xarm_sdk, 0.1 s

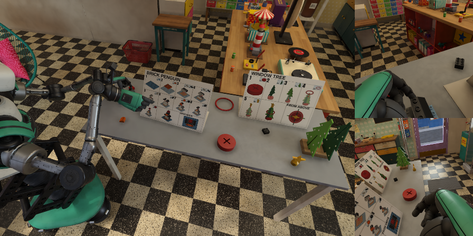R 609 -348 336, 68 24 -70, 34 -94 0, 29, tips 15 16 124, 15 77 125, 7 43 74, -10 40 66, -21 39 60. L 683 29 98, 27 -46 -85, -86 -51 -1, 26, tips 15 -17 125, 15 -73 125, 6 -44 67, -10 -40 60, -20 -37 55. Base. Camera 320 -923 929, 42 51 -75, 78 -63 1
right.set_servo_cartesian([608.8, -347.6, 335.5, 179.6, -45.8, 19.9])
right.set_gripper_position(255)
right.move_thumb(15.1, 16.4, 124.3)
right.move_index(14.7, 77.2, 125.3)
right.move_middle(6.6, 43.1, 73.8)
right.move_ring(-10.2, 39.8, 66.1)
right.move_little(-21.3, 39.4, 59.7)
left.set_servo_cartesian([682.6, 29.0, 98.3, -179.6, -32.3, -59.9])
left.set_gripper_position(233)
left.move_thumb(15.3, -16.7, 124.5)
left.move_index(14.5, -72.6, 125.1)
left.move_middle(6.1, -43.5, 66.6)
left.move_ring(-9.6, -40.1, 60.2)
left.move_little(-19.6, -37.2, 55.4)
base.move(0.0, 0.0, 0.0)

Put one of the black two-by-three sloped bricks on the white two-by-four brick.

right.set_servo_cartesian([608.9, -347.8, 335.3, 179.6, -45.8, 19.9])
right.set_gripper_position(256)
right.move_thumb(15.1, 16.7, 124.3)
right.move_middle(6.6, 43.2, 73.9)
right.move_ring(-10.2, 39.7, 66.0)
right.move_little(-21.0, 39.5, 59.7)
left.set_servo_cartesian([689.3, 16.4, 86.0, -179.0, -32.8, -60.6])
left.set_gripper_position(101)
left.move_thumb(18.3, -51.2, 114.5)
left.move_index(20.1, -38.5, 113.1)
left.move_middle(6.1, -43.5, 66.5)
left.move_ring(-9.8, -40.3, 59.6)
left.move_little(-18.8, -37.1, 55.6)
base.move(0.0, -0.3, 0.0)
